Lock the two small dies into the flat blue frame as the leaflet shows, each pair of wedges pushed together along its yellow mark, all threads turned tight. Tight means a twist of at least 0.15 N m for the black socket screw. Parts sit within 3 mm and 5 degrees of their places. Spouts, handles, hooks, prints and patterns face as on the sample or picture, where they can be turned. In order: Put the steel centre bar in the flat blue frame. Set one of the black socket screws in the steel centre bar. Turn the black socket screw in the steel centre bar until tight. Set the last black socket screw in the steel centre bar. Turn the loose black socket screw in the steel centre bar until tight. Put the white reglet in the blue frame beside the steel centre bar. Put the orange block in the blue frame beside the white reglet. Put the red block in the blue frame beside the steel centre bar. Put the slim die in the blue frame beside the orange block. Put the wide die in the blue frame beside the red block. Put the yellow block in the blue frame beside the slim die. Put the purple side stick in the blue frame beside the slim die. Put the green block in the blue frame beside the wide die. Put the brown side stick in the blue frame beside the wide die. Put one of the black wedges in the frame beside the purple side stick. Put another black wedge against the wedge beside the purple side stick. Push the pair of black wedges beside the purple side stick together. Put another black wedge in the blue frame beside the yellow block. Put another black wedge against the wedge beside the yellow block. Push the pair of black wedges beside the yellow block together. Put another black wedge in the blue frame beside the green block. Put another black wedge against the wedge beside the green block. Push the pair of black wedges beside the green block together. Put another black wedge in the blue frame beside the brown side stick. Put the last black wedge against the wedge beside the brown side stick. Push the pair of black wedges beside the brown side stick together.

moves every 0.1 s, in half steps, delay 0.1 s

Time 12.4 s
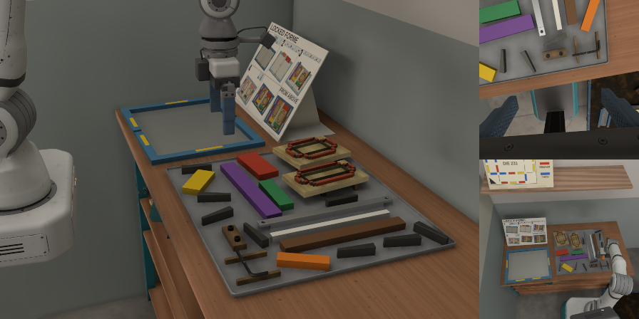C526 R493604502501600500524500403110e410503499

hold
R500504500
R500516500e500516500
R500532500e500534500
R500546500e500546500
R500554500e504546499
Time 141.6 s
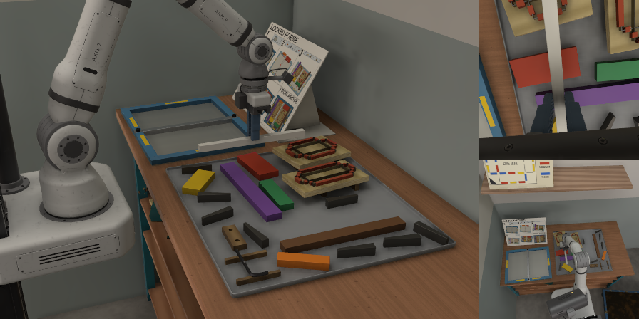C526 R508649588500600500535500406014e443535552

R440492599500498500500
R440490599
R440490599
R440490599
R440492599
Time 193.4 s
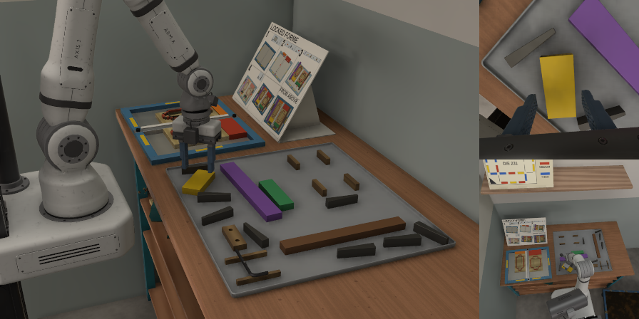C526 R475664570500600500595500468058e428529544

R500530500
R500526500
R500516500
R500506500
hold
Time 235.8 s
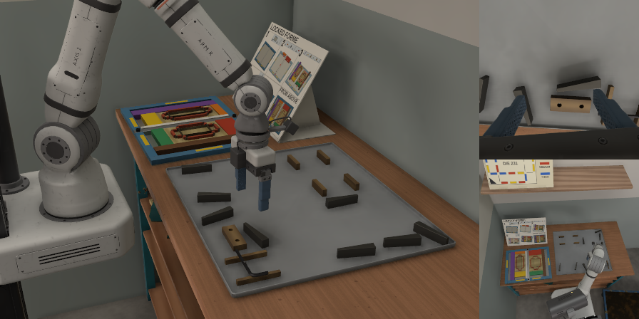C526 R509655514499600501547501412088e443533526

R507522483499498498500
R504510495
hold
hold
hold
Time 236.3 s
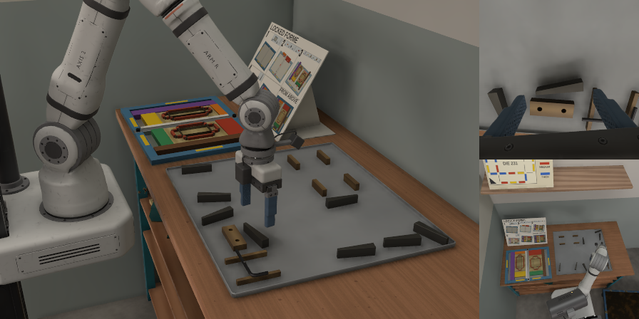C526 R511660508500600500549500413088e447535524

R498516501
R497532500
R497542500
R500538500
R500532500
R500524500
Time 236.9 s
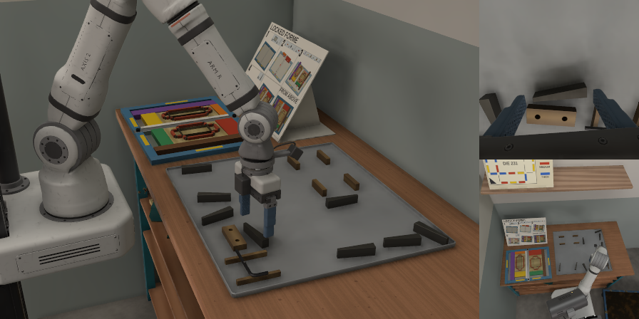C526 R510668508500600500549500413088e453538522

R500514500
R500506500
hold
hold
hold
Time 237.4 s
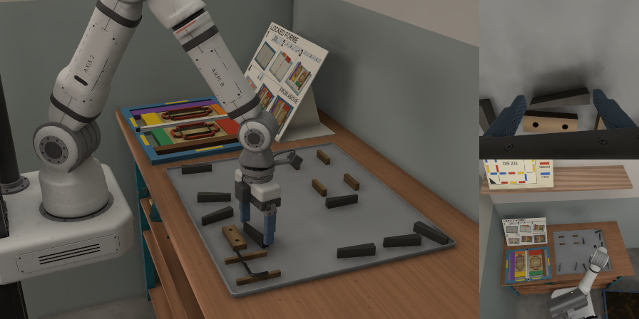C526 R510670508500600500549500413088e454539522

R500498500500498500486
hold
R500500500500500500500
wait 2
R500500500500500500492
R500486500
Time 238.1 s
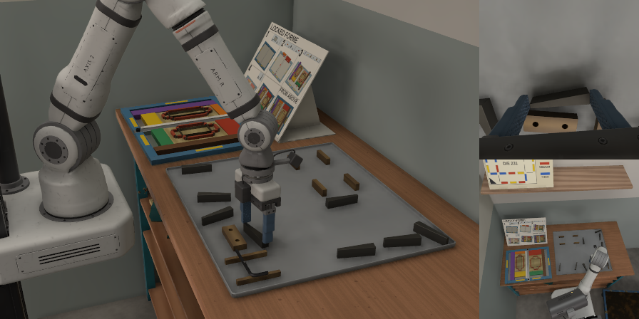C526 R510670508500600500549500413079e454539522

R500462500500498500500
R495434511500492500504
R489420532500482500500
R482430562500476500500
R473458590500476500500
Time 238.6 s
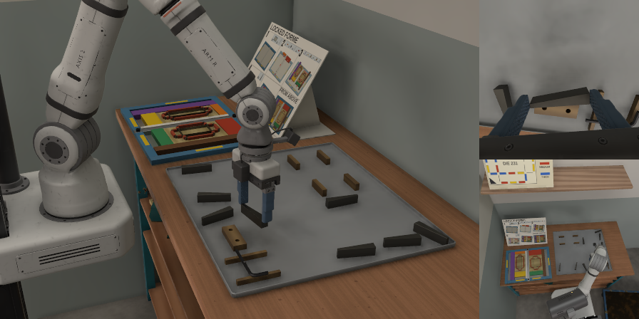C526 R508656514500600500558500418079e443533527

R467484609500478500500
R464496616500480500500
R464500616501480502500
R466500615501478502500
R467500616502478499500
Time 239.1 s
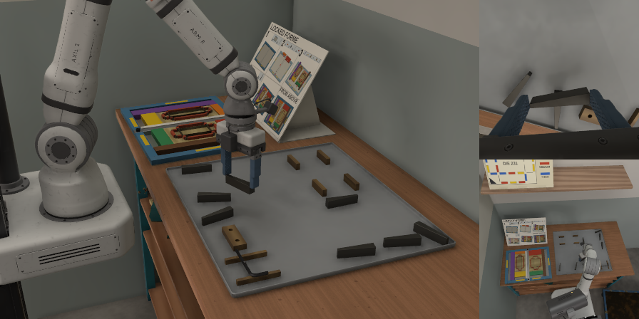C526 R500654543500600499572500431079e435530536

R464500616502478499500
R464500616503478500500
R464500616501478502500
R466500617501480502500
R466500617500480500500
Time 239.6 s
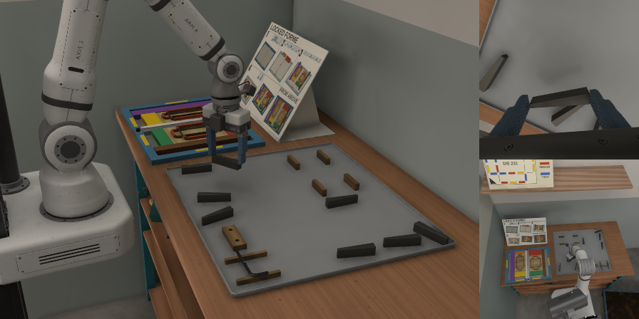C526 R491654572500600499584500445079e431530544

R467500616502478499500
R467500616503478500500
R467500616501478502500
R466500617501480502500
R466500617500478500500
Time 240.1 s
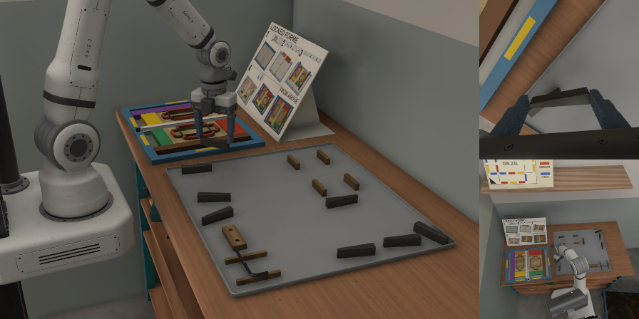C526 R484654598500600499592500460079e432532553

R466500617502478499500
R468502618503478500500
R468502618501480502500
R466500617501480502500
R466500617500478500500
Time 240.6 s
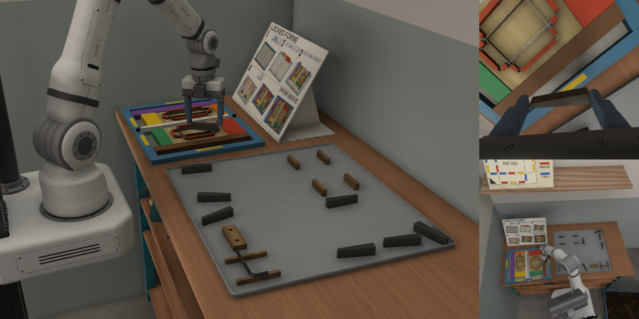C526 R475654627500600499597500478079e433536567

R466500617502478499500
R466500617502478499500
R466500617501480502500
R467500616501478502500
R467502616501478502500
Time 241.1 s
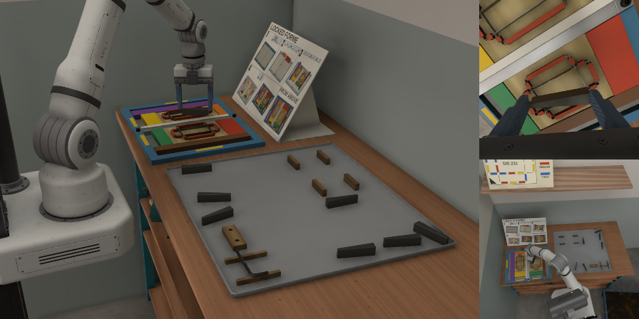C526 R466654659500600499600500498079e433547588

R466500615502478499500
R464500616502480499500
R464498616502480499500
R467500616501480502500
R467502616501480502500
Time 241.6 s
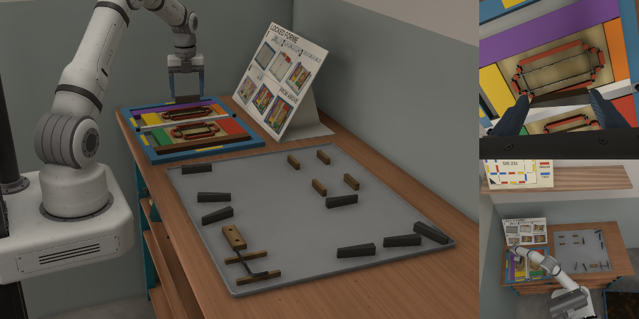C526 R457654688500600500599500517079e431562606

R468510614500480500500
R467518609502478499500
R475530586502480499500
R485538552503482500500
R496534522503486500500
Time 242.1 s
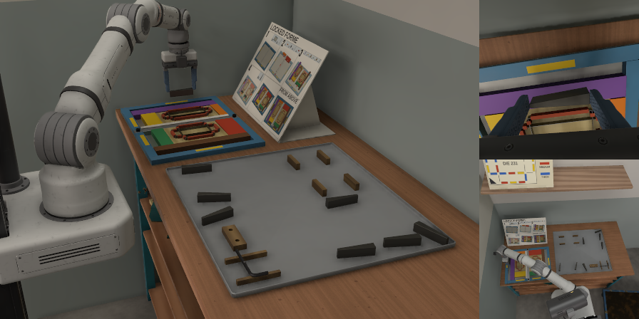C526 R450660712500600499594500533079e429586623

R499516506
R498502501
hold
hold
R502506499
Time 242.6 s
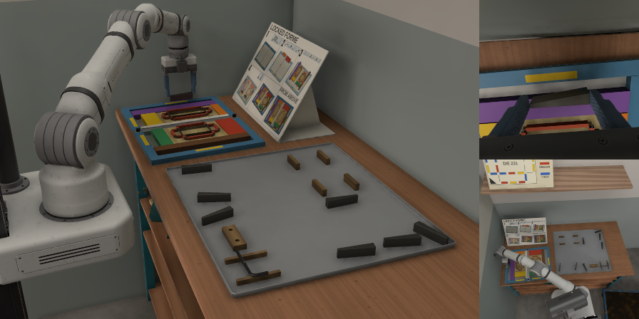C526 R450662712500600500593500537079e429588623

R502512499
R500518497
R499516498
R499518498
R500518500
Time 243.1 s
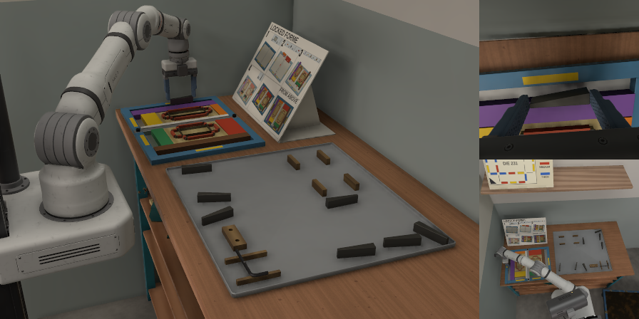C526 R450666712500600500593500536079e429589623

R500518500
R500516500
R502510496
R503504493
R503498493
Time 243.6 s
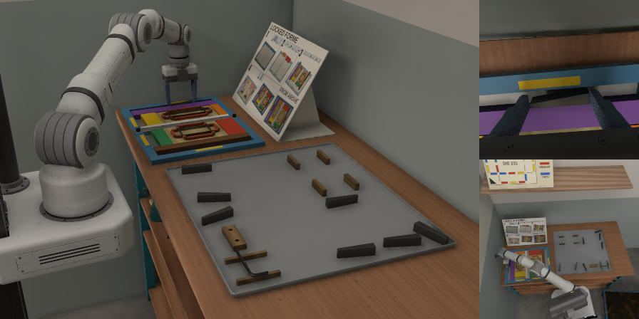C526 R450670712500600500593500537079e429589624

hold
hold
R500500497497500500510
R500500497497500500509
R500500497
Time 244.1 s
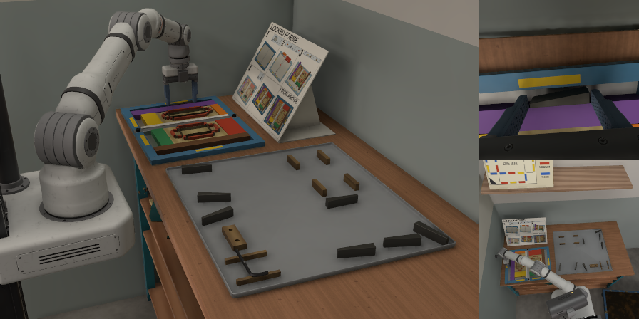C526 R450670711500600500593500537089e429589624

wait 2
R502498499
R500492500
R500472500500502500500
R499452496
R505440469500506500500
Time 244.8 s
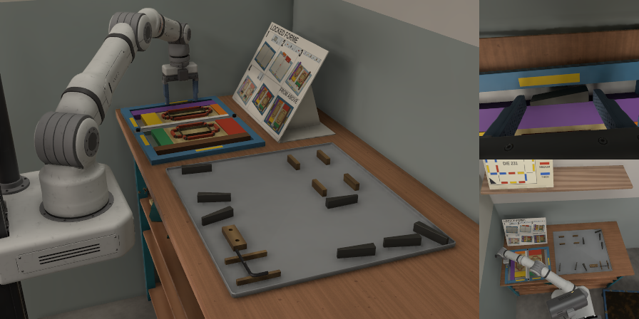C526 R450667711500600500593500537088e429587623

R512446438500508500500
R517460410500508500500
R518480394500506500500
R519492388500506500500
R521496387500506500500
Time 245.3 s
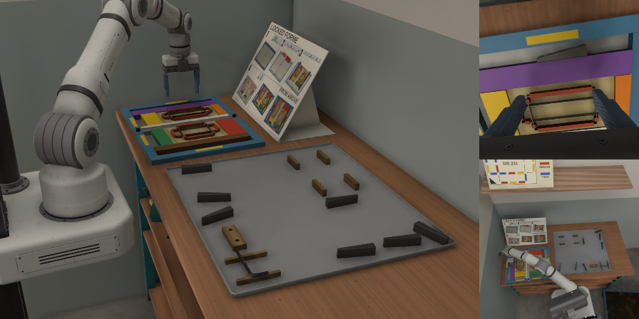C526 R453657695500600500595500532088e430568611

R521496387498506501500
R519496388497506500500
R520496390497506500500
R520496390500508500500
R519496388500508500500
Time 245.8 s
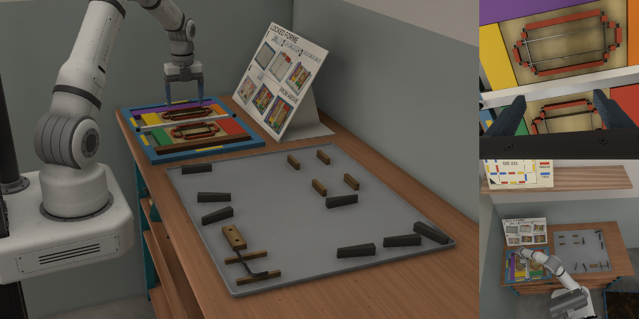C526 R459657665500600500596500526088e430547590

R519496388500506500500
R520494390497506500500
R522496389498506501500
R522496389498506501500
R519496388500506500500
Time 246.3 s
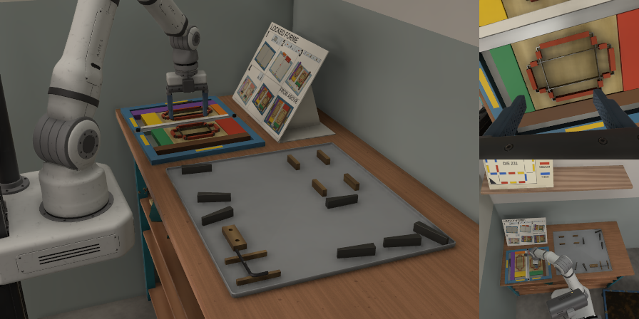C526 R464656637500600501598500520088e430537572

R519496391499508498500
R519496388
R520496390497506500500
R520498390498506501500
R521504395500506500500
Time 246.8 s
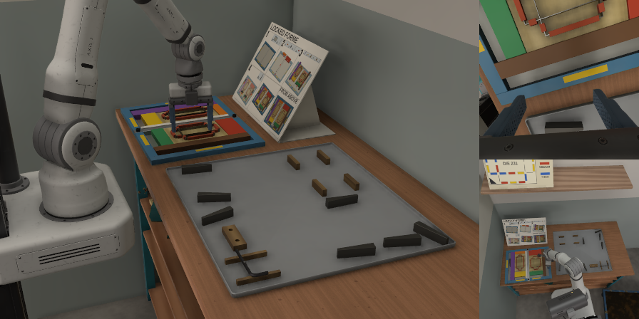C526 R469655609500600500599500515088e427531556

R518510401500506500500
R512520428499506498500
R507528458497506500500
R504522485
hold
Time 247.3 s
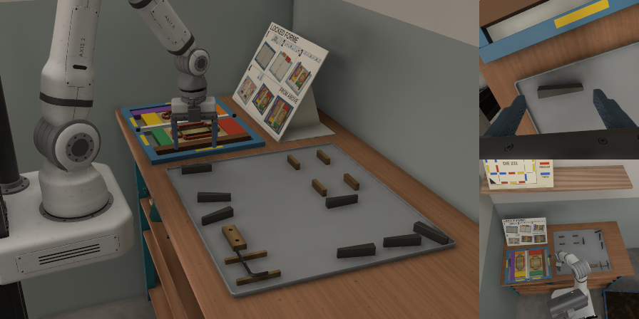C526 R472659590500600500600500510088e427530551

hold
R500498500
hold
hold
R501516502
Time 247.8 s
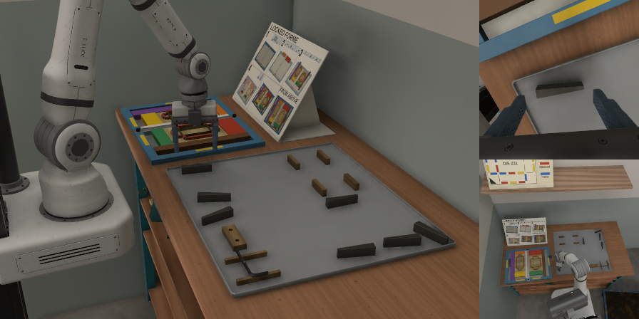C526 R472660590500600500600500510088e427530551

R500534503
R500542503
R500538503
R500530500
R500526500
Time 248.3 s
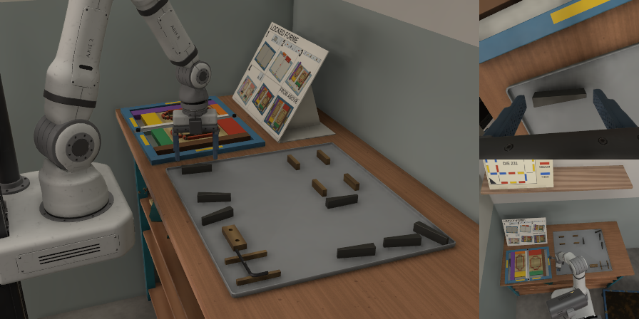C526 R472667591500600500600500510088e432532555

R500514500
R500506500
hold
hold
R500500500500500500486
hold
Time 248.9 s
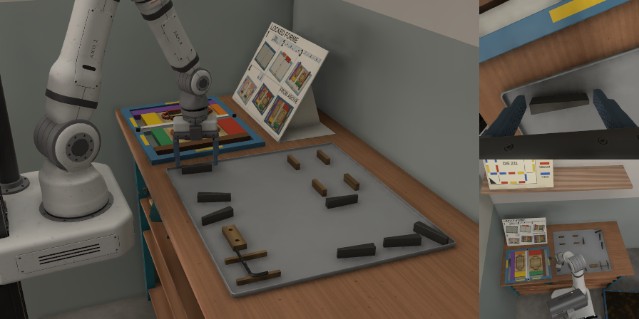C526 R472670591500600500600500510088e435533558

hold
hold
hold
R500498500500500500493
R500486500
R500460500500498500500
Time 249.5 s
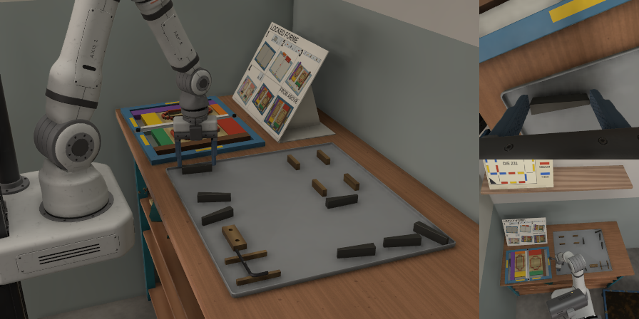C526 R472670591500600500600500510079e435534558

R498436511500496500500
R491420533500494500504
R486432564500492500500
R479458591500492500500
R474486609500494500500
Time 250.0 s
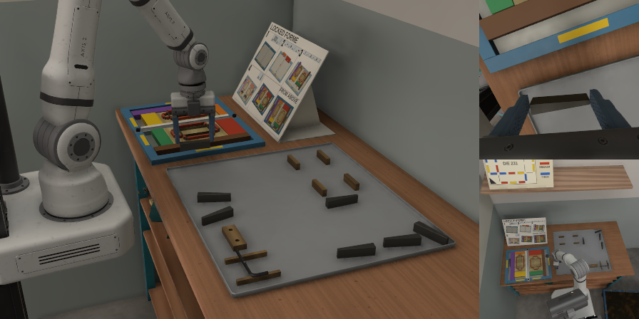C526 R470654602500600500599500515079e426530554

R472498616501494502500
R472500616501494502500
R473500614501494502500
R474500619502494499500
R473500617502494499500
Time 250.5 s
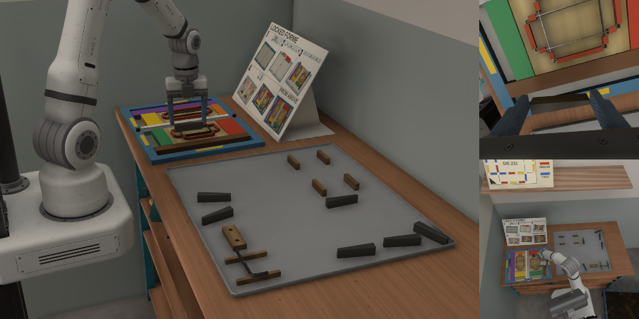C526 R464654628500600499598500519079e428534566

R472500616500494500500
R473500614501494502500
R474500616501494502500
R474500616502492499500
R472500616502492499500
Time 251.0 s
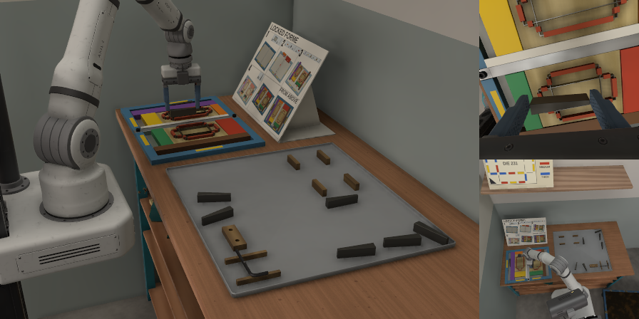C526 R457654657500600499597500525079e428543584

R472500616500494500500
R473500614501494502500
R474500616501494502500
R473500614502494499500
R472500616502494499500
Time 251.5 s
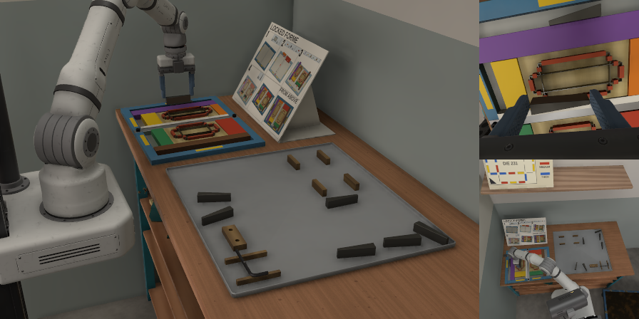C526 R449654689500600499595500531079e427561606

R472508613502494499500
R477518609501494502500
R481530587500494500500
R488538552502494499500
R495532523
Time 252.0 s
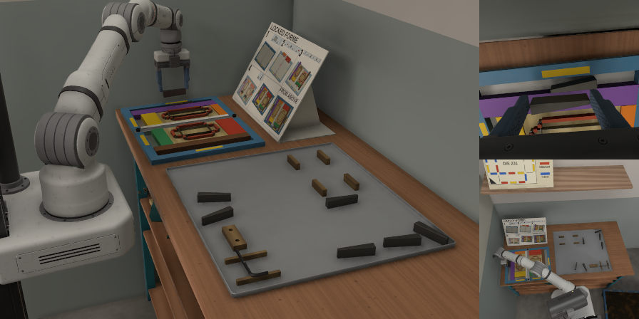C526 R444660712500600499593500536079e426586623

R499516506503498500500
hold
hold
hold
hold
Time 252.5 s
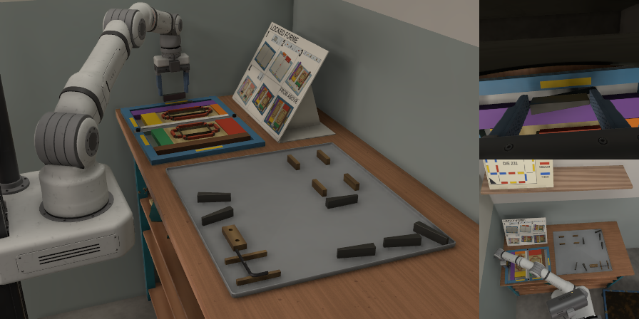C526 R444662713500600500593500537079e426587624

hold
R500506500
R500512500
R500518500
R500516500
R499518498
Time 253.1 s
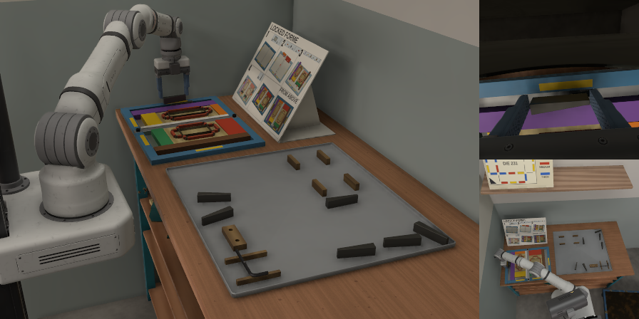C526 R444665713500600500593500537079e426588624

R500518500
R500518500
R500516500
R500512500
R498504501
